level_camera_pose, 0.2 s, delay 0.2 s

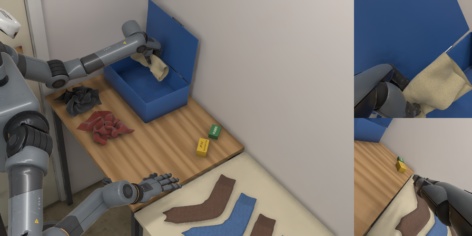R 7 1350 964, 17 98 13, 75 -21 63, 29, tips 58 103 74, 34 144 95, 6 153 102, -22 144 97. L -21 1297 1658, -7 99 9, -80 0 -60, 0, tips 17 -38 122, 24 -54 124, 6 -53 124, -14 -60 120. Base. Camera 2242, 5 70 71, 100 -7 0
R502837491517598513575479563029t500500500i500500500m500500500r500500500 L495824665493599509420500440000t500500500i500500500m500500500r500500500 B500500500

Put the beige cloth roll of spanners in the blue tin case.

Rt501500500 L496833665494599509420500440000t502487495i499510496m500503498r500502499
